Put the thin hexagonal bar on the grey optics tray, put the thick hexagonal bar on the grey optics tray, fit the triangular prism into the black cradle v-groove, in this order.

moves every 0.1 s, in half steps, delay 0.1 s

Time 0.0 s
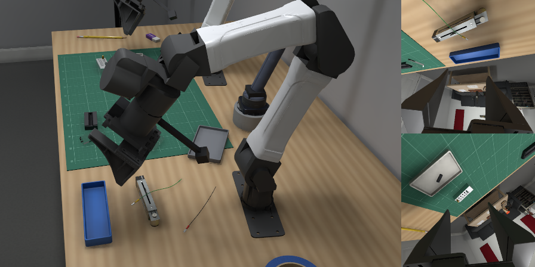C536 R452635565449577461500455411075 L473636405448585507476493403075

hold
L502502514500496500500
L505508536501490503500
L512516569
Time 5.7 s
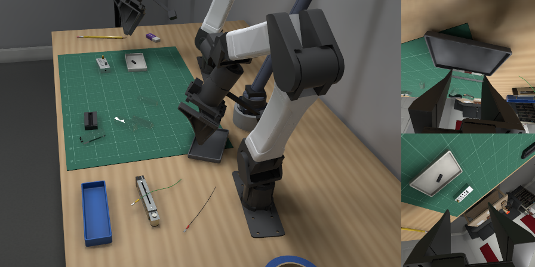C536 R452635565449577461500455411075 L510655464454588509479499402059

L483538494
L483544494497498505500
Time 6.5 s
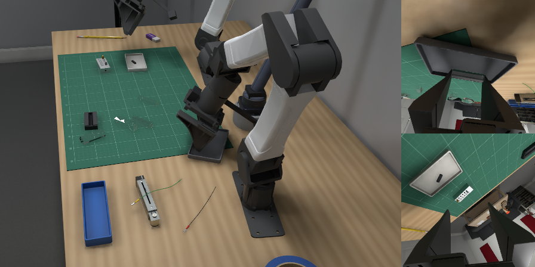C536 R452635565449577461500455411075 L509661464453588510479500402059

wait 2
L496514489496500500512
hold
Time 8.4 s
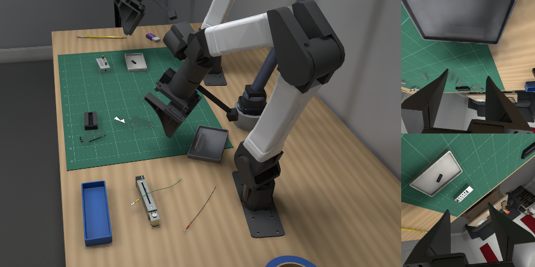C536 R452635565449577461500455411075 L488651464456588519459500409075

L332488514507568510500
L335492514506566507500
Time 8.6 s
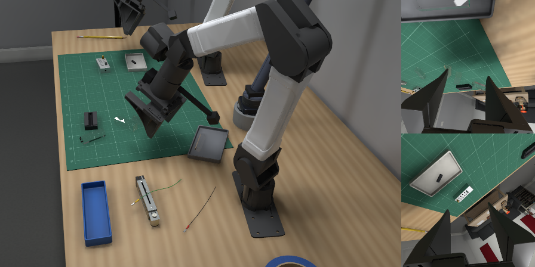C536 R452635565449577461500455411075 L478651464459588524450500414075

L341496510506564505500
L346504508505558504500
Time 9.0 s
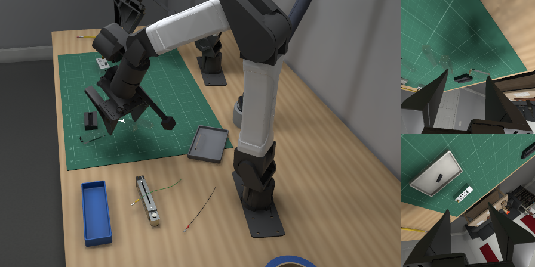C536 R452635565449577461500455411075 L459651464463587532435500424075

L403522504504534502500
L437520502
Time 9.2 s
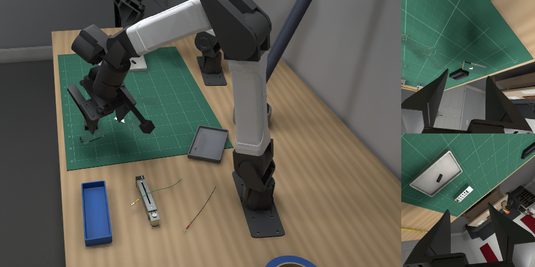C536 R452635565449577461500455411075 L450652464464586536429499430075

L463514503
hold
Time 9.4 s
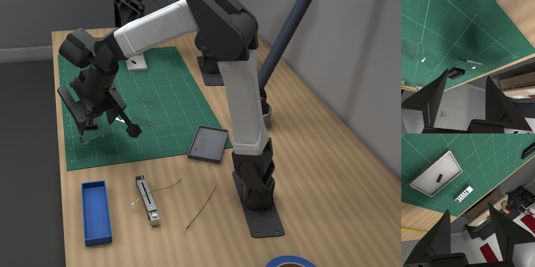C536 R452635565449577461500455411075 L445654464465586538425499434075

L492504503
hold
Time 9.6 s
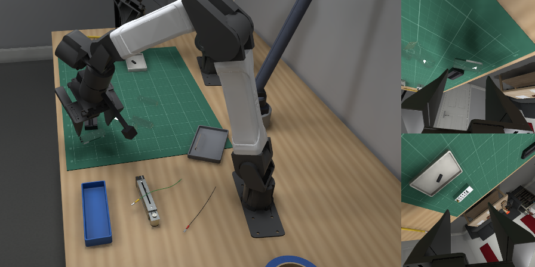C536 R452635565449577461500455411075 L444654464466586539424499435075

hold
L499520513503506499500
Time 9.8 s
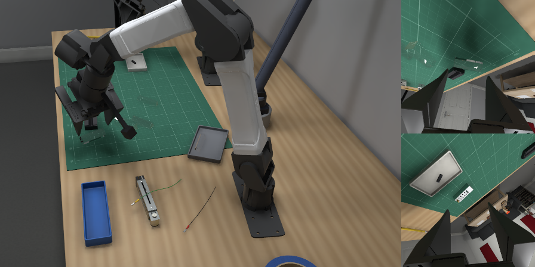C536 R452635565449577461500455411075 L444654464466586539423499436075

L499536522504508502500
L501550527504506500500
L501560527504504497500
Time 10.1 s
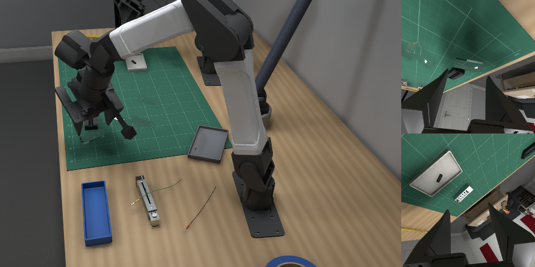C536 R452635565449577461500455411075 L444654465466585540423499436075

L504564520
L506558516500500496500
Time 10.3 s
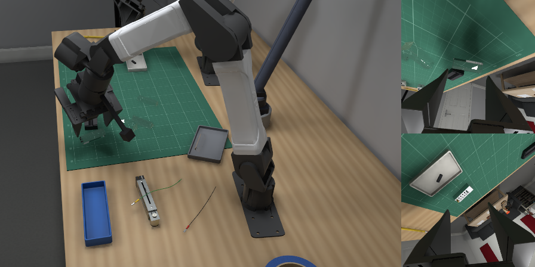C536 R452635565449577461500455411075 L443656466466585540423499437075

L506544511
L504532511
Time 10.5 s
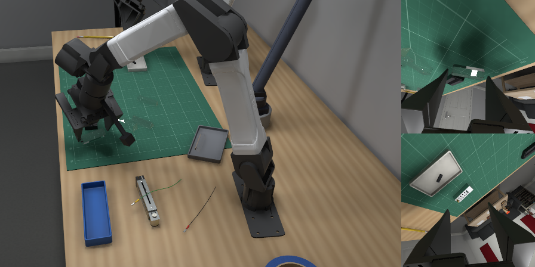C536 R452635565449577461500455411075 L444660466467586540422500437075

hold
hold
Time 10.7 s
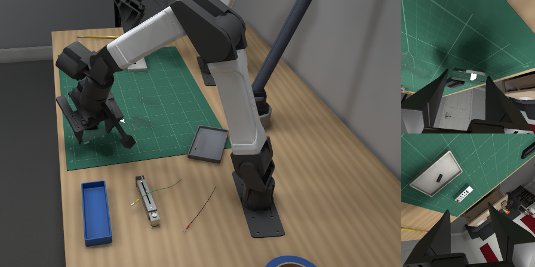C536 R452635565449577461500455411075 L444661467467585540422500437075

hold
L507522503498500495481
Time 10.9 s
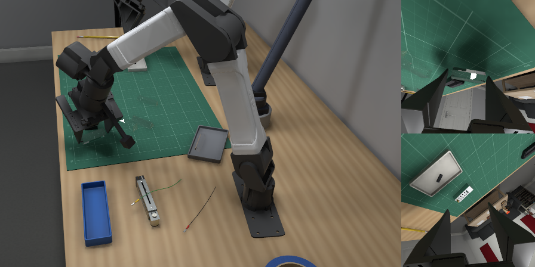C536 R452635565449577461500455411075 L443661467466585541423499437075

hold
hold
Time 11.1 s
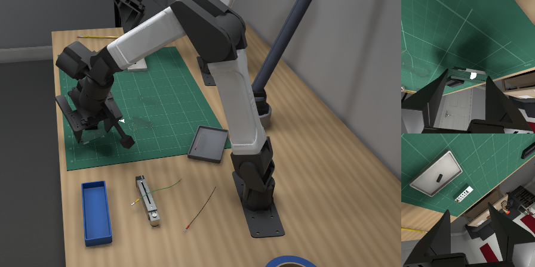C536 R452635565449577461500455411075 L443661467466585541423499437068

L509522504498500495494
hold
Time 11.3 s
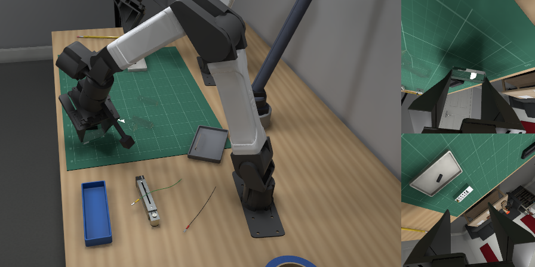C536 R452635565449577461500455411075 L443661467466585541423499437059

hold
L510494502500498496500
L507464503499496497500
L501436503501488503500
L502414501502478505500
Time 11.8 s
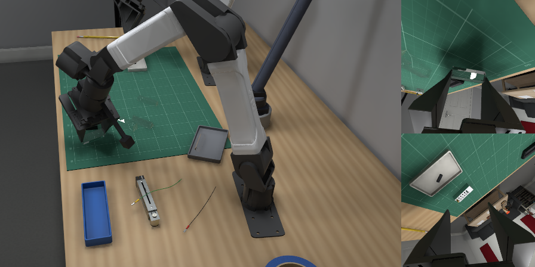C536 R452635565449577461500455411075 L443661467466585541423499437059

L535412501501468507500
L578422499502458510500
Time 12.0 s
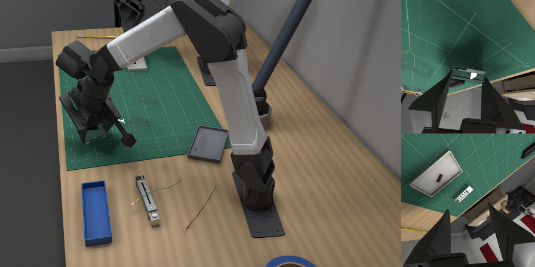C536 R452635565449577461500455411075 L444660467467586539424500435059

L623444496503450508500
L667478487500444500500
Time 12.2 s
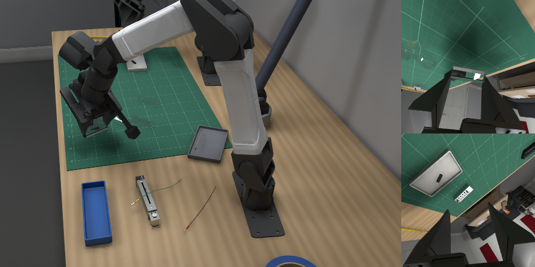C536 R452635565449577461500455411075 L447651467460584538429498429059

L685504476496438494500
L680510469494432493500
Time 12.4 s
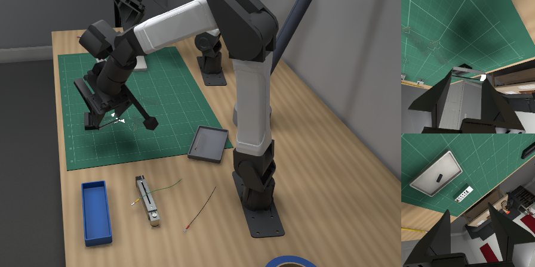C536 R452635565449577461500455411075 L456649467458583535434498425059

L674504468497428496500
L674498467498426499500
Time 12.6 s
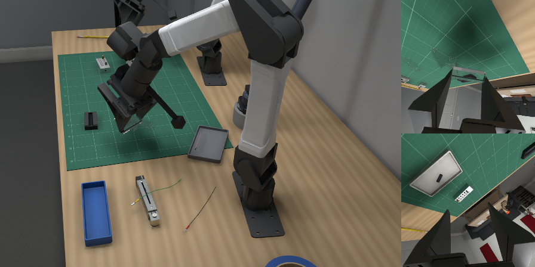C536 R452635565449577461500455411075 L469651467457585530441499419059

L675498469501428503500
L676500474503430504500
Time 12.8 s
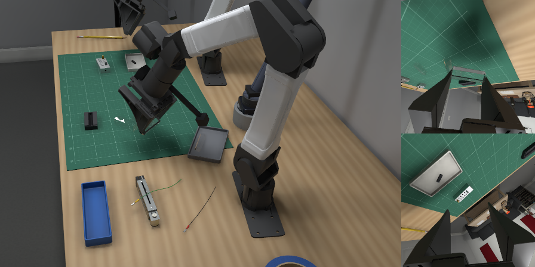C536 R452635565449577461500455411075 L480650466454585525451499413059

L667506478503440504500
L651516480502448505500
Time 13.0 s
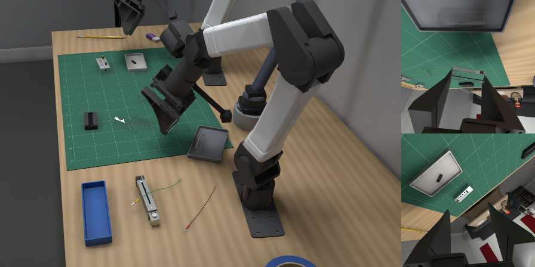C536 R452635565449577461500455411075 L492649467451584522460500408059

L621530477496458505500
L592542472489468504500
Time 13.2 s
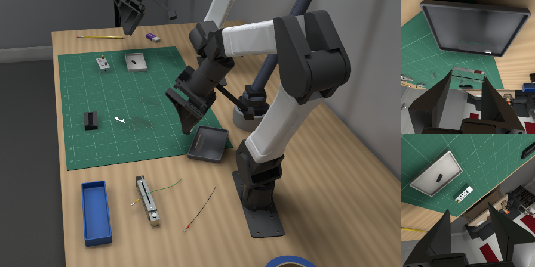C536 R452635565449577461500455411075 L504649468450584520467502406059

L557540472488474503500
L532534475
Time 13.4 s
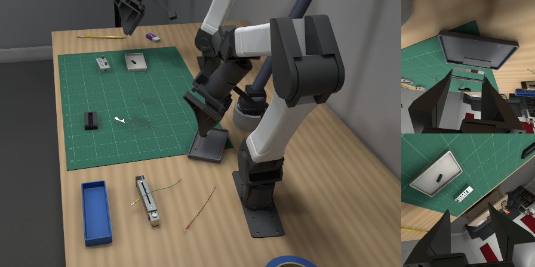C536 R452635565449577461500455411075 L514652467449584516472501404059

hold
hold
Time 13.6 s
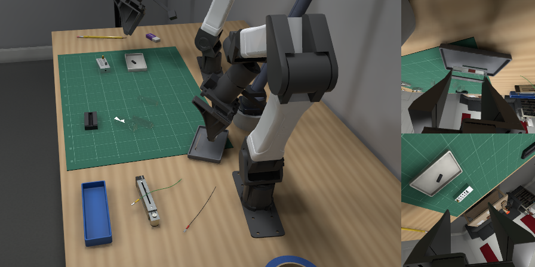C536 R452635565449577461500455411075 L517654466448585512476499403059

hold
hold
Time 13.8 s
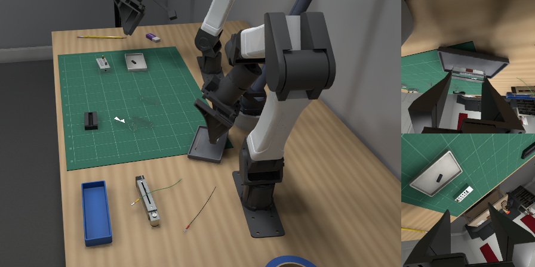C536 R452635565449577461500455411075 L517654466448585511478499402059

L500518496500496504500
L501526503503494504500
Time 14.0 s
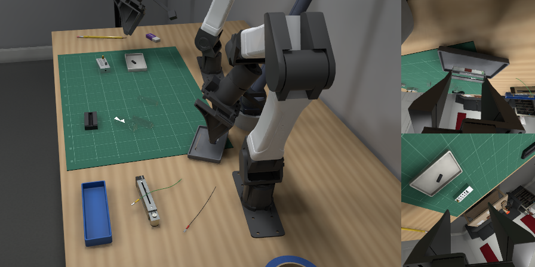C536 R452635565449577461500455411075 L517654466448584511479499402059

L501534503
L501538503
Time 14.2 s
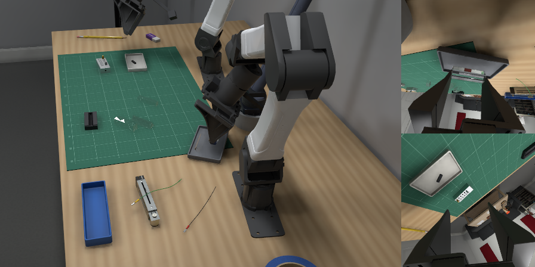C536 R452635565449577461500455411075 L517655466447584510479499402059

L498532504
L496524503503498504500
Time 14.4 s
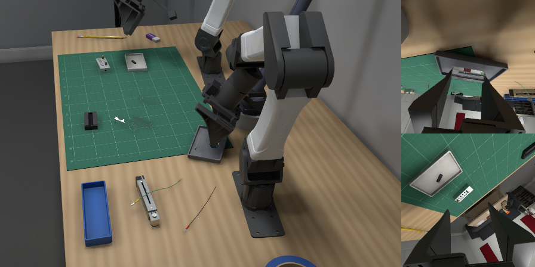C536 R452635565449577461500455411075 L518657466447585510480499402059

L496516503
hold
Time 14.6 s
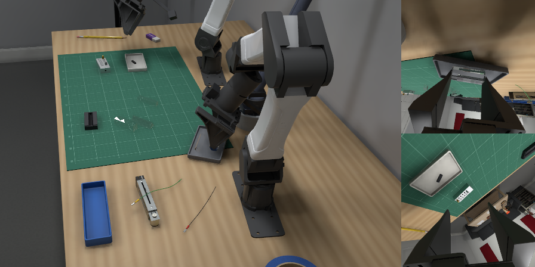C536 R452635565449577461500455411075 L518659465447585510481499402059

hold
hold
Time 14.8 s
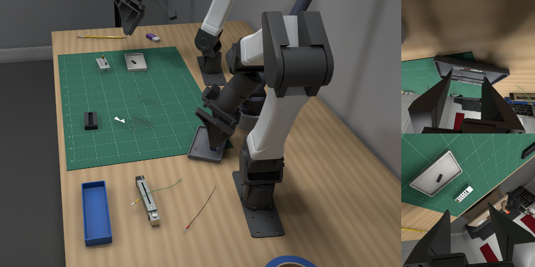C536 R452635565449577461500455411075 L518659466447584511481500402059

hold
L497508496498498504512
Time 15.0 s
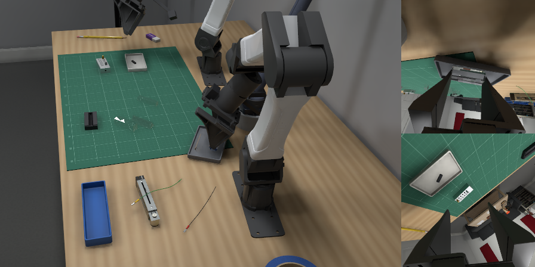C536 R452635565449577461500455411075 L517659466447584511481501402059

hold
hold
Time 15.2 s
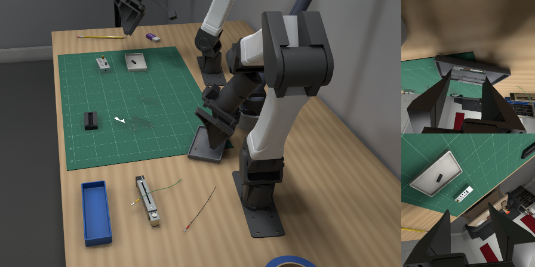C536 R452635565449577461500455411075 L517659466447584511481501402070

hold
L499508497
L499508497499500502500
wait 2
L500488491497502501500
L501470489494506499504
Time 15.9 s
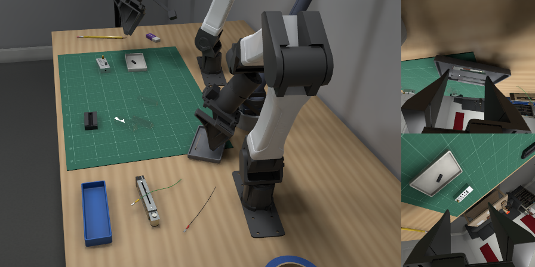C536 R452635565449577461500455411075 L517659466447584511481501402071

L501446494493516497500
L497428505492528494500
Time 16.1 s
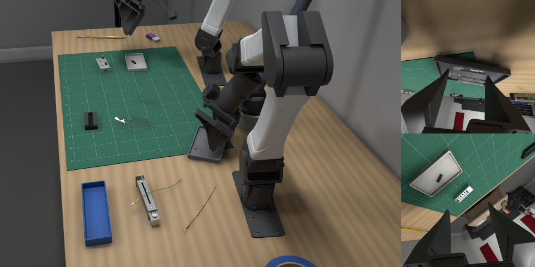C536 R452635565449577461500455411075 L517659466447584510481500402075

L484428526489538490500
L469446534484548488500
